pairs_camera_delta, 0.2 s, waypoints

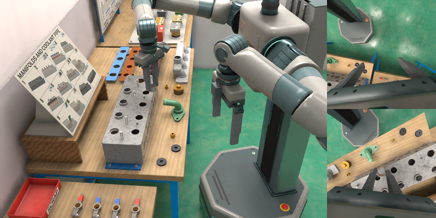R -48 -101 1454, 6 79 61, -66 49 -58, 35. L 189 52 1051, 5 80 60, 25 57 -78, 128. Base. Camera 970, -4 -80 -60

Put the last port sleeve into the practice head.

R: position x=-51 y=+40 z=-59 rotation rx=-0.9 ry=-5.6 rz=-3.3 grip=-10 | L: position x=+0 y=+0 z=+0
